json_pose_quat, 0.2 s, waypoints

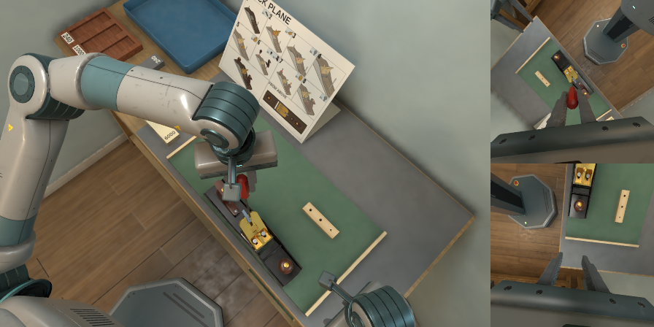R 435 -389 193, 0 0 -100, 97 -26 0, 48. L 511 -84 361, 2 -7 -100, -69 72 -7, 24. Base. Camera 324 -221 1012, 32 23 -92, 57 -82 0
{"right": {"position": [0.435, -0.389, 0.193], "rotation": [0.001, -0.794, -0.607, 0.000], "gripper": 0.048}, "left": {"position": [0.511, -0.084, 0.361], "rotation": [0.004, 0.371, -0.928, 0.038], "gripper": 0.024}, "base": [0.000, 0.000, 0.000]}

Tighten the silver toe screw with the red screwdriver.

{"left": {"position": [0.527, -0.035, 0.352], "rotation": [0.004, 0.474, -0.880, 0.021], "gripper": 0.000}}
